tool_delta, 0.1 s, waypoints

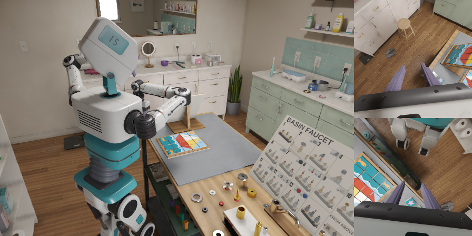R -223 723 1344, 1 100 0, -88 1 47, 55. L -320 479 1630, 18 87 47, 93 0 -36, 55. Base. Camera 850, 0 45 89, 100 -1 0

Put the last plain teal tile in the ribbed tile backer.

R501503498500500498500 L500500500500500500500 B500500500
